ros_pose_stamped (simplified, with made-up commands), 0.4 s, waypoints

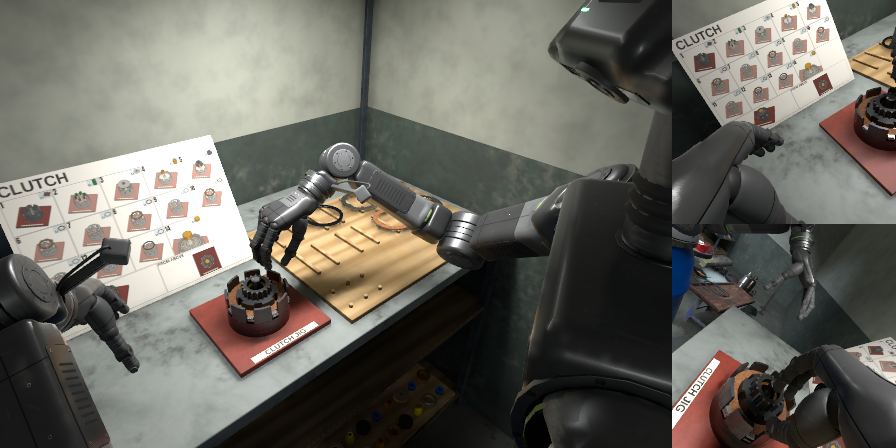R 539 -132 874, 11 29 -95, 36 88 31, 26, tips 14 26 125, 24 68 125, 6 67 125, -10 40 66, -21 39 59. L 593 147 901, -17 -30 -94, -87 49 0, 96, tips 15 12 123, 21 -106 124, 4 -106 125, -13 -107 122, -28 -104 102. Base. Camera 132 371 1349, 41 -74 -52, -87 -50 2
right_pose: {position: {x: 0.5391, y: -0.1325, z: 0.8740}, orientation: {x: 0.189, y: 0.969, z: 0.154, w: 0.029}}
right_gripper: {position: 0.0264}
right_thumb: {thumb_x: 0.0144, thumb_y: 0.0261, thumb_z: 0.1248}
right_index: {index_x: 0.0241, index_y: 0.0678, index_z: 0.1254}
right_middle: {middle_x: 0.0058, middle_y: 0.0673, middle_z: 0.1255}
right_ring: {ring_x: -0.0100, ring_y: 0.0401, ring_z: 0.0659}
right_little: {little_x: -0.0214, little_y: 0.0392, little_z: 0.0594}
left_pose: {position: {x: 0.5928, y: 0.1473, z: 0.9010}, orientation: {x: 0.499, y: -0.849, z: 0.086, w: 0.151}}
left_gripper: {position: 0.0960}
left_thumb: {thumb_x: 0.0151, thumb_y: 0.0120, thumb_z: 0.1231}
left_index: {index_x: 0.0211, index_y: -0.1057, index_z: 0.1242}
left_middle: {middle_x: 0.0040, middle_y: -0.1062, middle_z: 0.1253}
left_ring: {ring_x: -0.0126, ring_y: -0.1069, ring_z: 0.1215}
left_little: {little_x: -0.0281, little_y: -0.1044, little_z: 0.1022}
base: {forward: 0.0000, left: 0.0000, turn_left: 0.000}

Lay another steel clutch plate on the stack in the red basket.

right_pose: {position: {x: 0.5409, y: -0.1663, z: 0.8811}, orientation: {x: 0.279, y: 0.953, z: 0.121, w: 0.021}}
right_gripper: {position: 0.0135}
right_thumb: {thumb_x: 0.0154, thumb_y: 0.0338, thumb_z: 0.1233}
right_index: {index_x: 0.0235, index_y: 0.0641, index_z: 0.1249}
right_middle: {middle_x: 0.0058, middle_y: 0.0637, middle_z: 0.1250}
right_ring: {ring_x: -0.0100, ring_y: 0.0402, ring_z: 0.0649}
right_little: {little_x: -0.0208, little_y: 0.0393, little_z: 0.0586}
left_pose: {position: {x: 0.5930, y: 0.1478, z: 0.9008}, orientation: {x: 0.499, y: -0.849, z: 0.086, w: 0.151}}
base: {forward: -0.0001, left: 0.0000, turn_left: 0.000}
